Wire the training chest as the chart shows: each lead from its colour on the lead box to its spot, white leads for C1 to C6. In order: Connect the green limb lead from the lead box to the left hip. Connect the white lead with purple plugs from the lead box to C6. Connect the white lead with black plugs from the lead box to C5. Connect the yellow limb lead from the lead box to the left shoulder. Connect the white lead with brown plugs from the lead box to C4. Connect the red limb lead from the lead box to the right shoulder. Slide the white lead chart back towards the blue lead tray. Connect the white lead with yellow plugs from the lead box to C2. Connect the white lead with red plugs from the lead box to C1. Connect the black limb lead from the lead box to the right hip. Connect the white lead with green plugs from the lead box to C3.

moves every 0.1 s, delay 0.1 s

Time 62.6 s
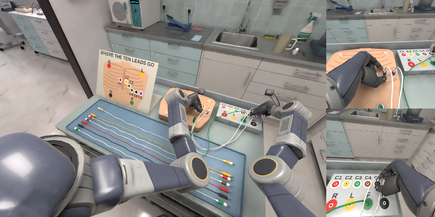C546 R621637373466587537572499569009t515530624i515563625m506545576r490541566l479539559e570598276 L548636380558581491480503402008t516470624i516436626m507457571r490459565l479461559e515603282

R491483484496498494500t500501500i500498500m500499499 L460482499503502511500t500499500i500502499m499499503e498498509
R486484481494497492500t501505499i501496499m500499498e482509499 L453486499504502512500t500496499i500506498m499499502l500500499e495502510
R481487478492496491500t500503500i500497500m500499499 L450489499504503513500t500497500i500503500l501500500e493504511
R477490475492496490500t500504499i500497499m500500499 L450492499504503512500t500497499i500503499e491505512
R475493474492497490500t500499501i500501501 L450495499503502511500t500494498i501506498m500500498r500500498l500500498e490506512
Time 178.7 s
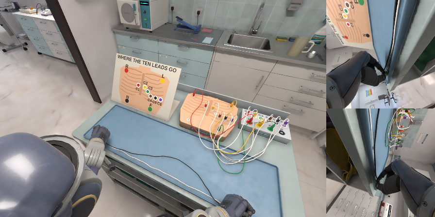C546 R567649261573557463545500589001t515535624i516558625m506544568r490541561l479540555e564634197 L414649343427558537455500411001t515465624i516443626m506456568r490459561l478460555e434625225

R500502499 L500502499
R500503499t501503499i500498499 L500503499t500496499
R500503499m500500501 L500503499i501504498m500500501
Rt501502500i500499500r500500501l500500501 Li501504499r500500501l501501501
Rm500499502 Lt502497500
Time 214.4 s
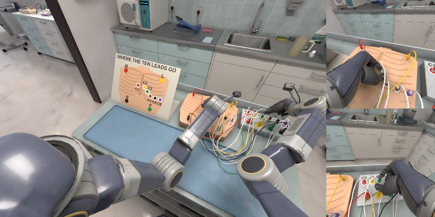C546 R625622362470587539578499562007t515531625i516563625m506544574r490540566l479539560e562598278 L571638377549586513523501403000t515464624i516443626m506455564r490458557l478459552e499616289

Lt500506500i499493500m500501508r500501507l501502506
Lt500506500i499493499
Lt500505500i499494500m500501504r500501503l500500503
Lt500504500i499493500m500500502r500500502
Li498493501r500500501
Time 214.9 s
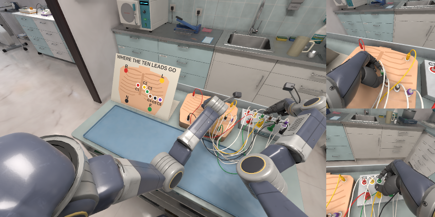C546 R625622362470587539578499562008t515530625i516563625m506544574r490540566l479539560e561598278 L571638377548587513523501403005t515469624i516440624m507457574r490460565l479461559e499616289

R500498499 L498498500i498493501
R501495497 L496495500t500503501i498492502
R504488493 L491487499
R507480489 L486479497t500500501
R510471484 L482471494t500498500i499500500e501501497
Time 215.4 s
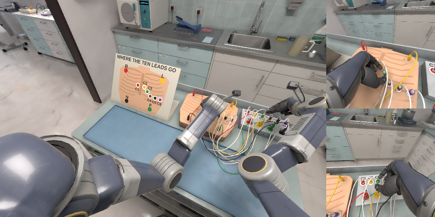C546 R627619360470587539578499562008t515530625i516563625m506544574r490540566l479539560e562598278 L568635377548587513523502403013t515472625i515433626m507456575r490460566l479461560e499617288

R512465481 L478465493i500503500
R512463482 L479464493t500498500i500504500
R510466484 L481466494
R508472488 L485471496
R506478491 L488478497
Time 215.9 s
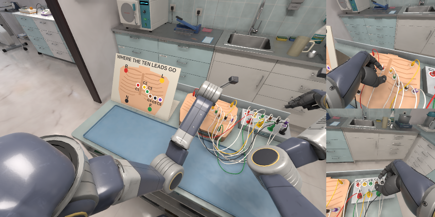C546 R633600351470587540578499562008t515530625i516563625m506544574r490540566l479539560e567591280 L558617374548587513523502403009t515470625i515436626m507456574r490460566l479461560e499617287

R503487494e504490503 L493488498
hold
L499499500
hold
L499499499
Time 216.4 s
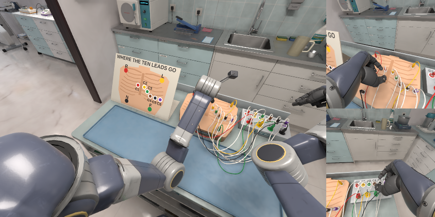C546 R635596349470587539578499562008t515530625i516563625m506544574r490540566l479539560e569588281 L556612373548587513523501403008t515470625i515436626m507456574r490460566l479461560e500616288

hold
hold
hold
hold
hold
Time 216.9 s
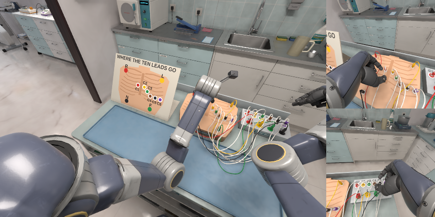C546 R635596349470587539578499562008t515530625i516563625m506544574r490540566l479539560e569588281 L556612373548587513523501403008t515470625i515436626m507456574r490460566l479461560e500616288

hold
hold
